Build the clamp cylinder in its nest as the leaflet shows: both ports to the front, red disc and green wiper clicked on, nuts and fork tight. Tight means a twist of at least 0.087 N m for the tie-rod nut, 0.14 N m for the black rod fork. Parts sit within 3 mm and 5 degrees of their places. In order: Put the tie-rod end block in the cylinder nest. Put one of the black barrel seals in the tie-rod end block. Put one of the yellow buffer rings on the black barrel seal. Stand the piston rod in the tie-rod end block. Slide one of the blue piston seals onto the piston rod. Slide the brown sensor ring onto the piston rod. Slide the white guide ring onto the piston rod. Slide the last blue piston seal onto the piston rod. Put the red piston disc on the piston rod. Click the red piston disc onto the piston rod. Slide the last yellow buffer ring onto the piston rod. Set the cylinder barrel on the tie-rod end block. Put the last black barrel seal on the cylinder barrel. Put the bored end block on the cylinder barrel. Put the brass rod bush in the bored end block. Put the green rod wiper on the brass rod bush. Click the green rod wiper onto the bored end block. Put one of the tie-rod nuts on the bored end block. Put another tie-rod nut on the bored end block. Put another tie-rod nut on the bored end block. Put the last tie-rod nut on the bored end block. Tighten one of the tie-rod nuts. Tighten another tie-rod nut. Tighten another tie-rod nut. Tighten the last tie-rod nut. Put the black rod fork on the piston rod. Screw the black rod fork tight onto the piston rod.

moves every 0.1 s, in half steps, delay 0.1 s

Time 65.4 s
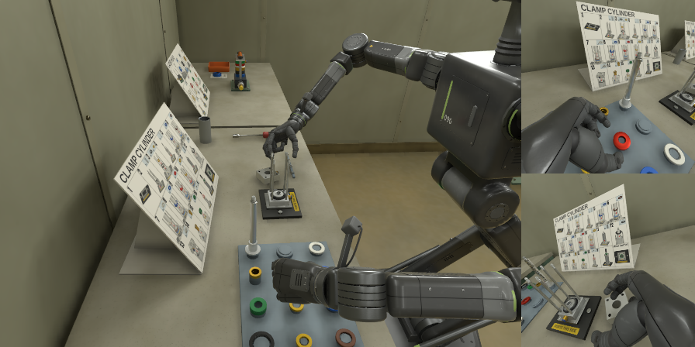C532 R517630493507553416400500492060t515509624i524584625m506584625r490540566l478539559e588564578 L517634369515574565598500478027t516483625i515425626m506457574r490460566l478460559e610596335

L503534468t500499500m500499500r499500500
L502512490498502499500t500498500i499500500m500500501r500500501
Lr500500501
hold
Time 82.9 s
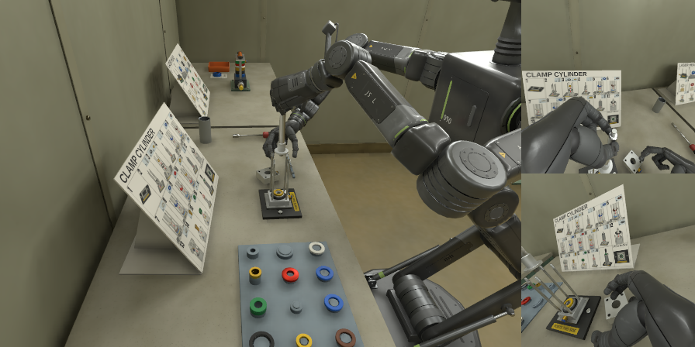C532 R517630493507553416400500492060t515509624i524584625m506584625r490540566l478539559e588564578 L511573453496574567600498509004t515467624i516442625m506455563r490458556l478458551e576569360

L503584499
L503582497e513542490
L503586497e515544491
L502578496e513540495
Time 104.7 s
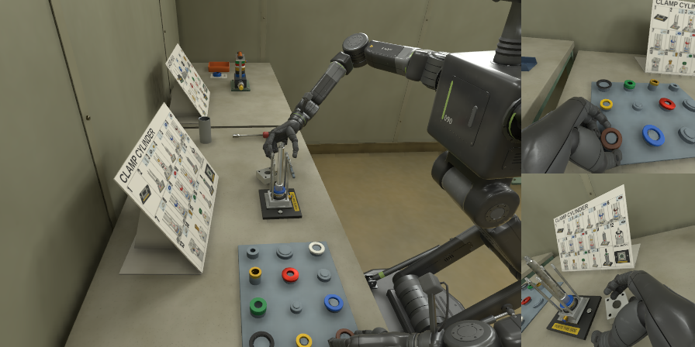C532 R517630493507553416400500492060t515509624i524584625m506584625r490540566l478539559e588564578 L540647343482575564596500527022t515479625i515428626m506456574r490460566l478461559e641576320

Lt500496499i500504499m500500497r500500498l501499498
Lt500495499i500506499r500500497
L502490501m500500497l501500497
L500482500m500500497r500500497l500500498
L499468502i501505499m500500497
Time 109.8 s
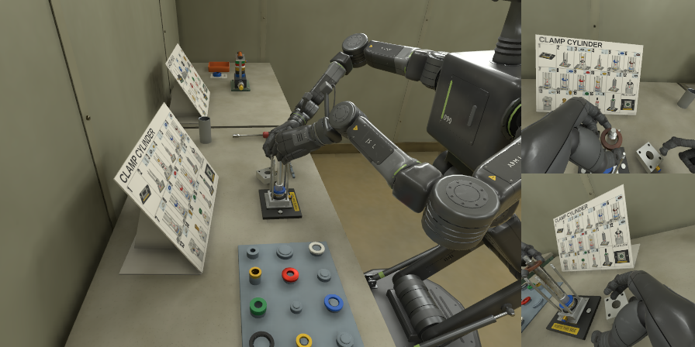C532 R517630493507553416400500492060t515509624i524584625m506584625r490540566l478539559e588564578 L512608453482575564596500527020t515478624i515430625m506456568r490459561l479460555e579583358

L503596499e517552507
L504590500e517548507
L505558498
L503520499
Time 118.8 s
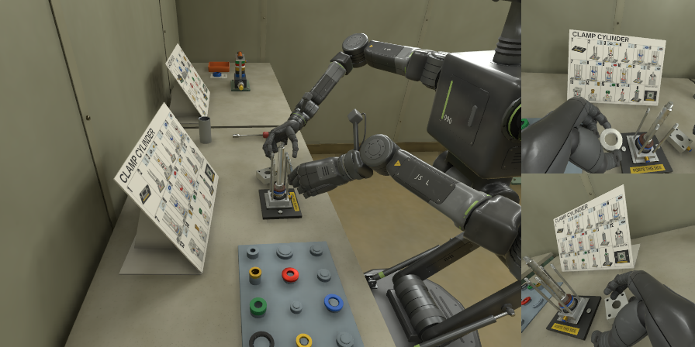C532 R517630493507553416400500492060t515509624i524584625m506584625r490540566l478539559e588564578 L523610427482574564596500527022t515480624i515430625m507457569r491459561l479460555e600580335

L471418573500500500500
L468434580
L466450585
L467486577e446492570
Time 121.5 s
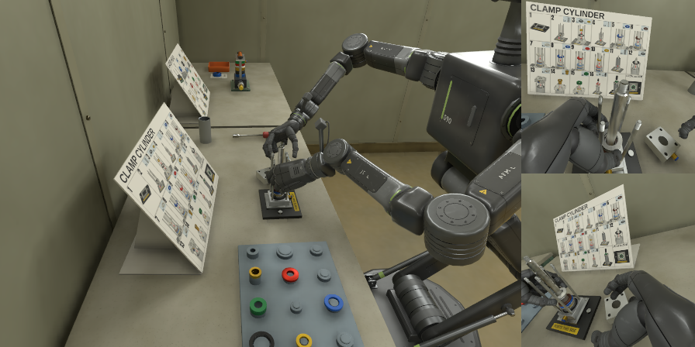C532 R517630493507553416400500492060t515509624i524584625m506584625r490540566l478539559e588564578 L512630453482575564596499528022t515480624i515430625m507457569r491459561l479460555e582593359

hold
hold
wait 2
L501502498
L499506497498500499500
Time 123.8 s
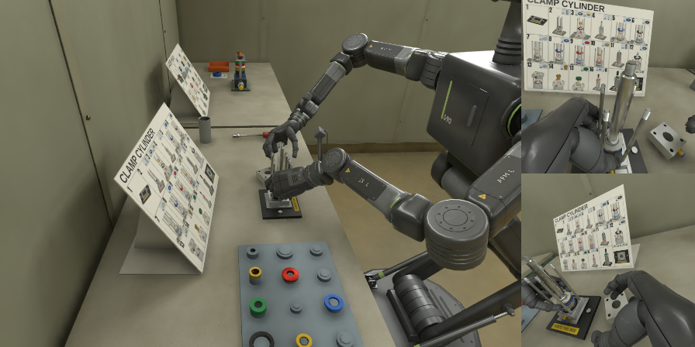C532 R517630493507553416400500492060t515509624i524584625m506584625r490540566l478539559e588564578 L512635453482574564596500527028t515484624i515426626m507457569r491459561l479460556e583596359

Lm500500504r500500502
Lr499500502
Lm500500502l500500501
Lr500500502
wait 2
L504482469r500501501
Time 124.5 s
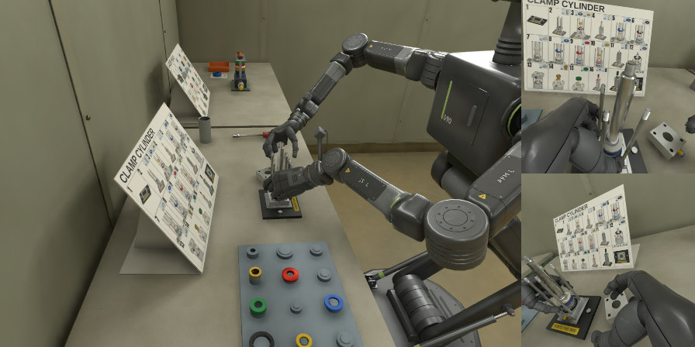C532 R517630493507553416400500492060t515509624i524584625m506584625r490540566l478539559e588564578 L512635453482574564596500527037t515489624i515418626m507457574r490459565l478461559e583595359

L506468435e522468448
L511458407e538456427
L518464397t500499500i500501500e548458423
L526478394e562466422
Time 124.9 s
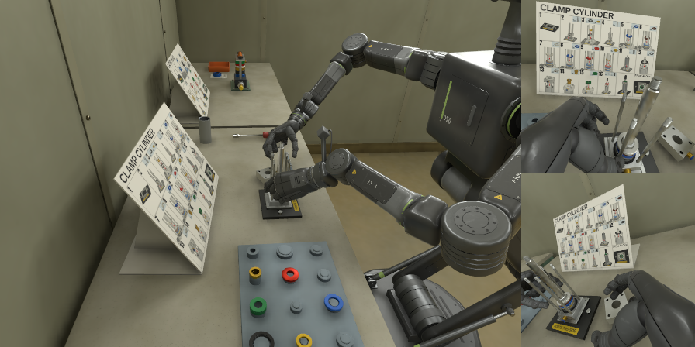C532 R517630493507553416400500492060t515509624i524584625m506584625r490540566l478539559e588564578 L513630442482574564596500527037t515489624i515418626m507457574r490460566l478461559e587590351

L533498392e571474426
L536506391e577474431
L536510389i500501500e581474439
L537510388e583470444
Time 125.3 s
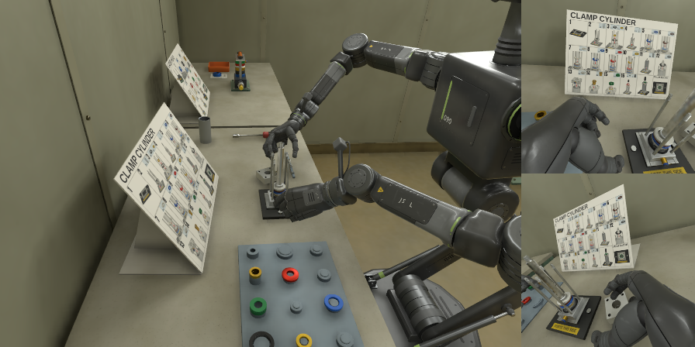C532 R517630493507553416400500492060t515509624i524584625m506584625r490540566l478539559e588564578 L519628421482574564596500527035t515488624i515419626m507457574r490460566l478461559e601584335

L538512390e581468452
L536510391501498498500t500499500e578466459
L536510389e578460464
L536510389500500500500t500495500i501505500m500500499r500500499
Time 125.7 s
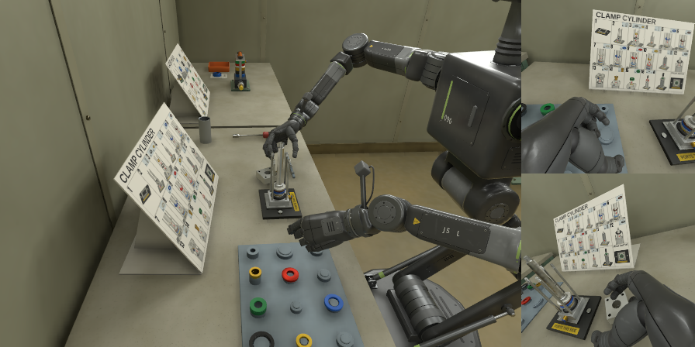C532 R517630493507553416400500492060t515509624i524584625m506584625r490540566l478539559e588564578 L526631398482574565596500527035t515488624i515419626m507457574r490460566l478461559e618578325

L537510394t500499500i500501500m499500500r500499500
L534508399
L531508407m500500501
L527520422
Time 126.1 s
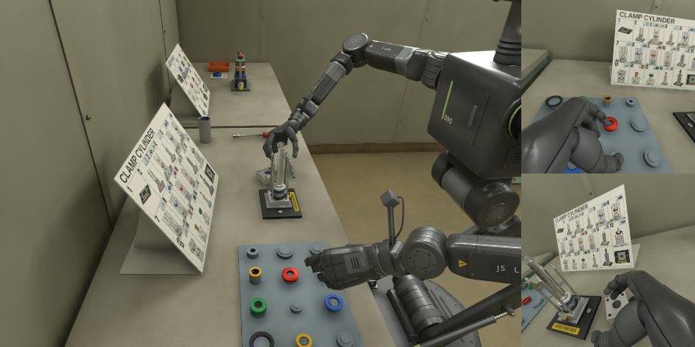C532 R517630493507553416400500492060t515509624i524584625m506584625r490540566l478539559e588564578 L533633376482574565596500528032t515485624i515421626m506457574r490460566l478461559e632571320

L522542438
L515544459
L506524481r500501500
L502504496
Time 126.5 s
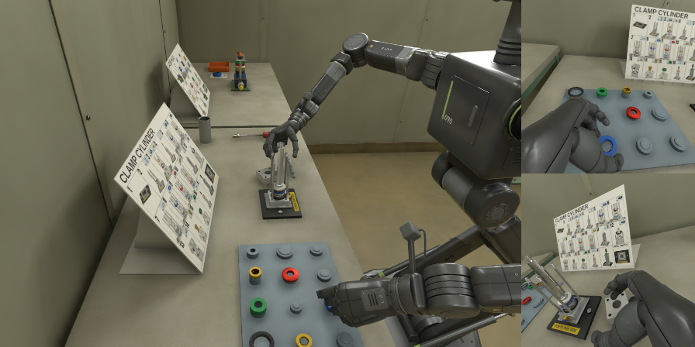C532 R517630493507553416400500492060t515509624i524584625m506584625r490540566l478539559e588564578 L538640363482574565596500528033t515486624i515421626m506457575r490459566l478461559e638571320

hold
hold
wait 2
L501498503
L500498504
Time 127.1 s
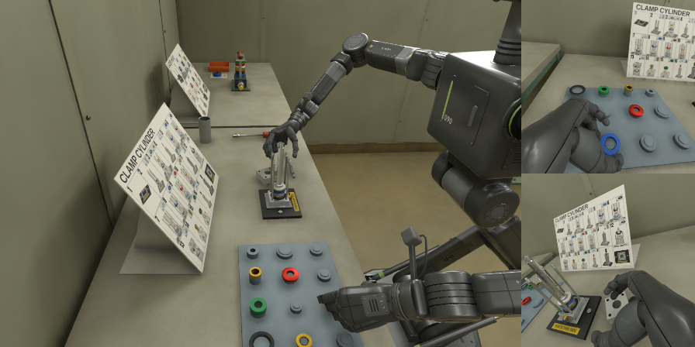C532 R517630493507553416400500492060t515509624i524584625m506584625r490540566l478539559e588564578 L538641362482574564596500528033t515486624i515421626m506457575r490460566l478461559e638571320

hold
hold
hold
L500514500
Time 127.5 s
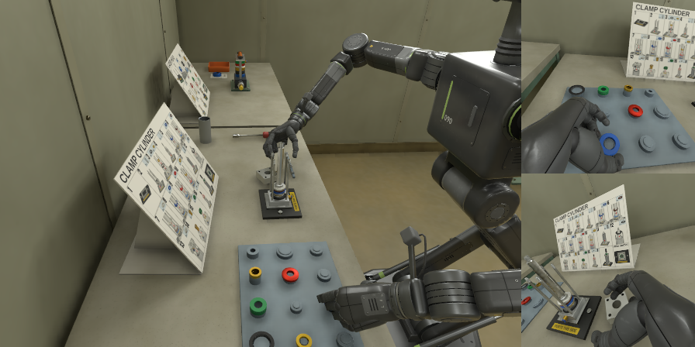C532 R517630493507553416400500492060t515509624i524584625m506584625r490540566l478539559e588564578 L538641363482574564596500528033t515486624i515421626m506457575r490460566l478461559e638571320

L500528500
L500530500
L499522502
L500512500
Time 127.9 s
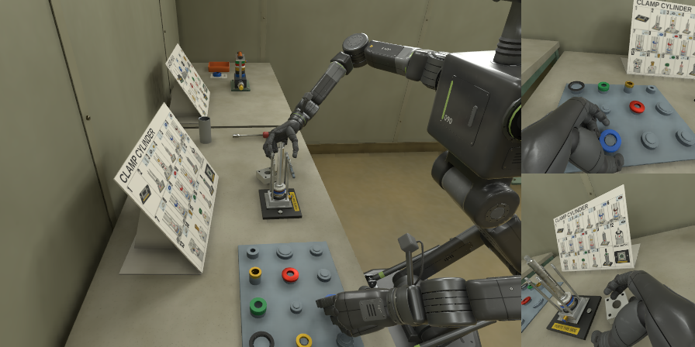C532 R517630493507553416400500492060t515509624i524584625m506584625r490540566l478539559e588564578 L538645363482574565596500527033t515486624i515421626m506457575r490460566l478461559e636573320

hold
Ll501500501
Lt500497500i500503500
Lt500495500i500505500
Li500505500
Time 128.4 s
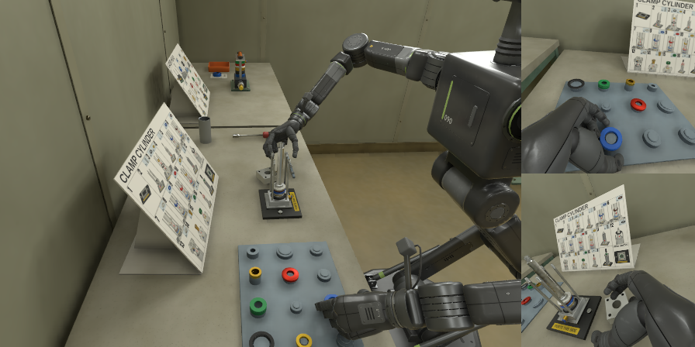C532 R517630493507553416400500492060t515509624i524584625m506584625r490540566l478539559e588564578 L537647363482574564596500528032t515486624i515421626m506457575r490460566l479461560e636574320

Lt500496500i500505500
Lt500496500
Lt500498500i501503500m500500499
Lt500496499i501505499m500500497r500499498l500500498
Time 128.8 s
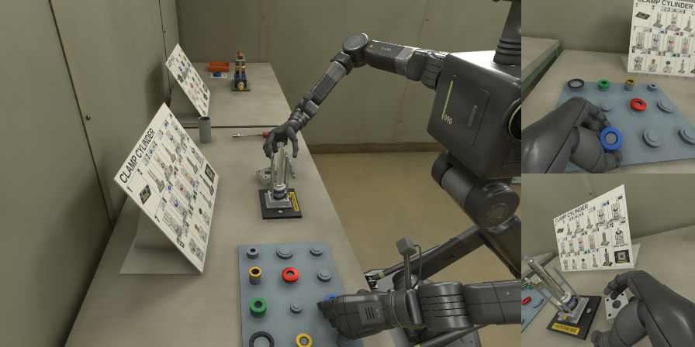C532 R517630493507553416400500492060t515509624i524584625m506584625r490540566l478539559e588564578 L537647363482574564596500527024t515481624i515427626m506457575r490460566l479461560e636574320

Li501506499r500500497
Li500505499m500500497l500500497
L502490501t500496500m500500497r500500497
L502480501i500503500l500500498
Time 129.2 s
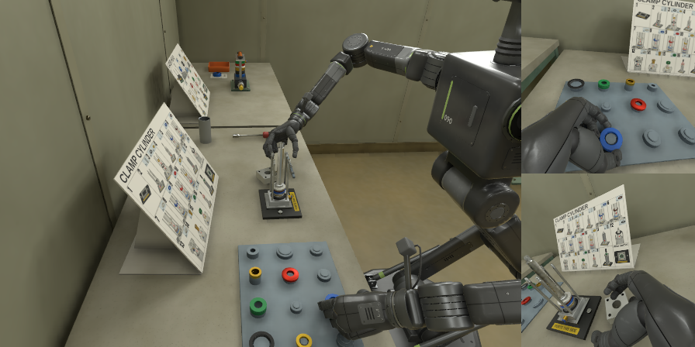C532 R517630493507553416400500492060t515509624i524584625m506584625r490540566l478539559e588564578 L537647363482574564596500527022t515480624i516429625m506457572r490460564l479461558e636574320

L500468500m500500498l500499498
L500462500r500499498
L502472501
L501486503t500498500i500503499r499499500
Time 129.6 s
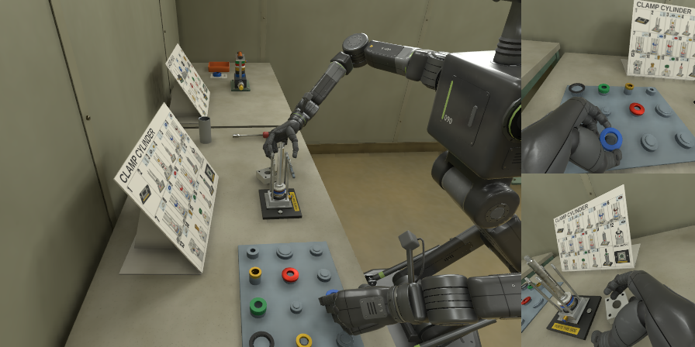C532 R517630493507553416400500492060t515509624i524584625m506584625r490540566l478539559e588564578 L538642362482574564596500528022t515479624i515429626m506457569r490460561l479460555e637572320

Lt500499500m500500501l500501501
Li500501500r500500502
Li500501500m500500502l500501502
L498488514t500496499i500503499m500500501l501500501
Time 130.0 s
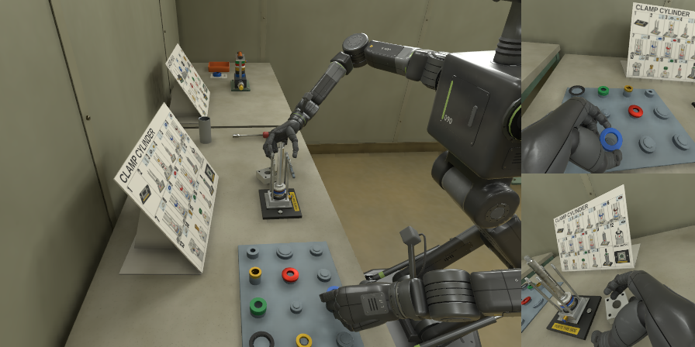C532 R517630493507553416400500492060t515509624i524584625m506584625r490540566l478539559e588564578 L538640363482574564596500528022t515480625i515429625m506457569r490459562l478460556e638571320

L492472540i500505499r500500499l501500500
L489460563i500504500m500500499
L484452578t500496500i500505500
L481446585l500500499
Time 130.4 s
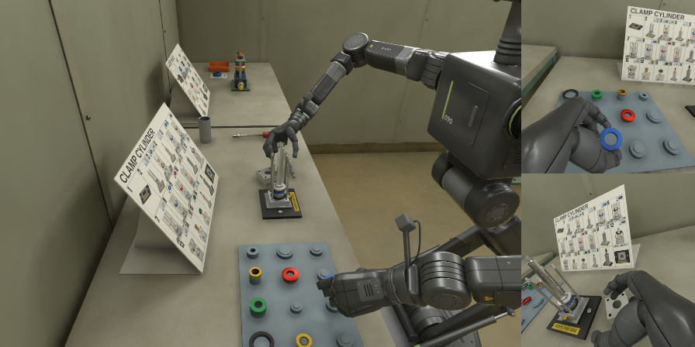C532 R517630493507553416400500492060t515509624i524584625m506584625r490540566l478539559e588564578 L536636369482574564596500527022t515479624i515429625m506457570r490459562l479461556e636570320

L479440589i501504499
L480440592t501497499i501503499
L480440592t500498499i500502499r500500501l500500501
L480440592i500502500m500500501e438496517
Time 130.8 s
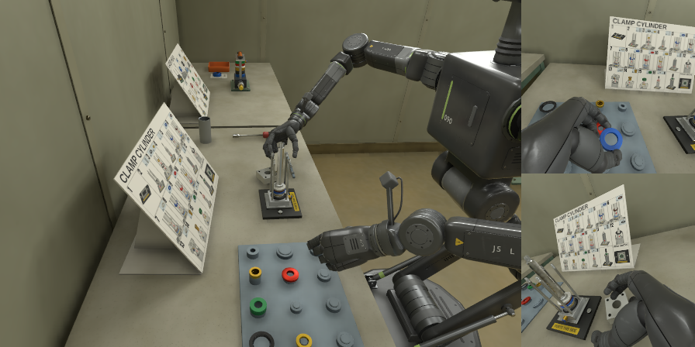C532 R517630493507553416400500492060t515509624i524584625m506584625r490540566l478539559e588564578 L532625387482574564596500527022t515479625i515429625m507457569r490459561l479461556e629571321

L480440592t500497500m500500502
L482440592499500502500t500495500i500504500m500500501
L482442592m500499499r500500499l500500499
L482442592t500496500
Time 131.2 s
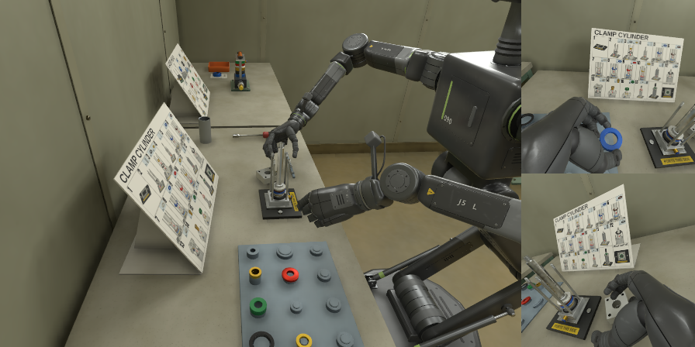C532 R517630493507553416400500492060t515509624i524584625m506584625r490540566l478539559e588564578 L527613405482574564596500528022t515479624i515428626m507457571r490459562l479461557e616571325

L479448591t500498499i501504499
L475452594m500500501r500500501l501500501e416484555
L472454597t500498500i501503500
L470460596t500498500i500502500m500500502
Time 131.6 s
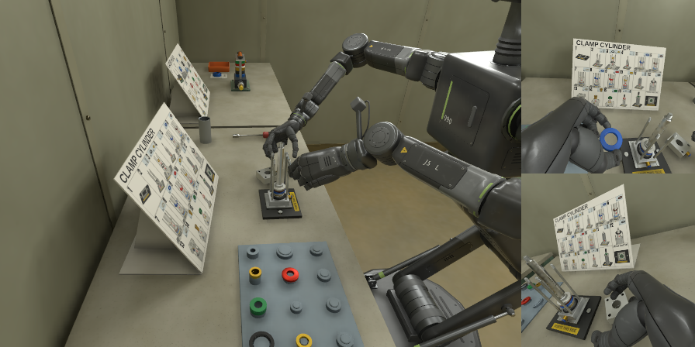C532 R517630493507553416400500492060t515509624i524584625m506584625r490540566l478539559e588564578 L522603424481574564596500528022t515480624i515429625m507456569r490459562l478461556e599569334

L467466597t500495500i500504500
L465470596t500496499i500504499e426486582
L469488583t500497499i500503499e440490574
L475508568t500498500
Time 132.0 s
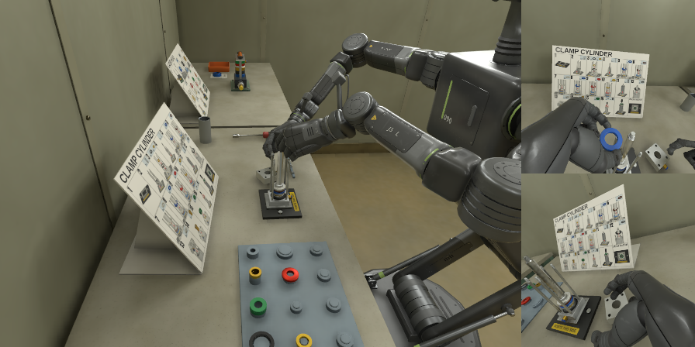C532 R517630493507553416400500492060t515509624i524584625m506584625r490540566l478539559e588564578 L515596444482574564596500527022t515479624i515429626m507456571r490459563l479461557e583567349

L485512539500498500500i500502500
L496506514t500497500i500503500r500500501l500500501
hold
hold
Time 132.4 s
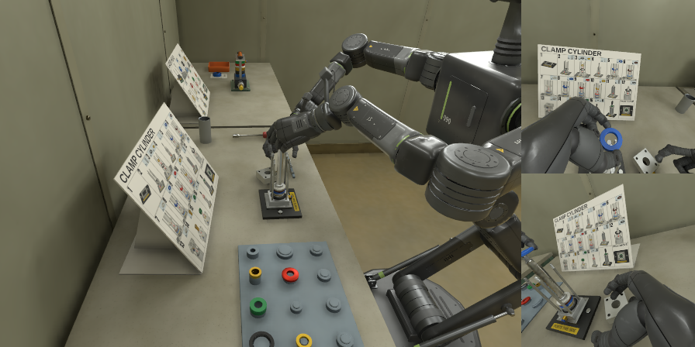C532 R517630493507553416400500492060t515509624i524584625m506584625r490540566l478539559e588564578 L511598454482575564596500528022t515480625i515429626m507456571r490459563l479461557e577567358

Lt500498500
Li500502500m500500501
hold
L502498496
Lr500500501
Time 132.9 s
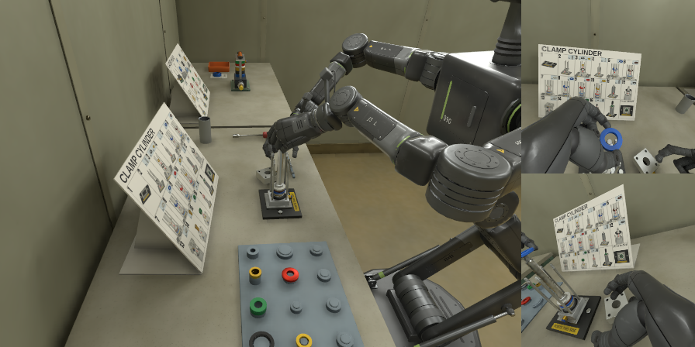C532 R517630493507553416400500492060t515509624i524584625m506584625r490540566l478539559e588564578 L511598454481575564596500528022t515480625i515428626m507456572r491459564l479461558e577567358

Lm500500501l500500501
hold
hold
L505512498t500499499
L508530497500502500500
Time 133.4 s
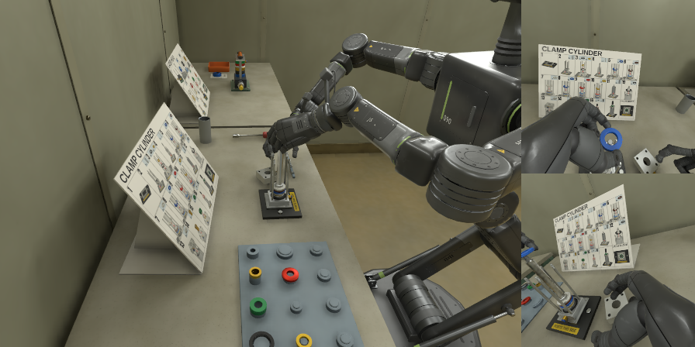C532 R517630493507553416400500492060t515509624i524584625m506584625r490540566l478539559e588564578 L511598453481575564596500528022t515480625i515428626m507456573r491459565l479461559e577567357

L508556497
L504576495e507546499
L502590496502500501500e506548501
L501594498t500498500
